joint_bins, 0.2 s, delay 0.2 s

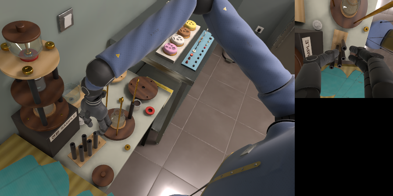R joints 115 1 -116 98 -61 24 -8, 681 177 948, -5 0 -100, -97 -25 5, 29, tips 0 -26 177, 15 25 178, -15 25 178. Torso joints 648. Camera 297 517 1816, 30 -56 -77, -75 -64 18

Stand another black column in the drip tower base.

128 128 128 128 128 128 128 47 128 128 128 128 128 128 128 128 128 128
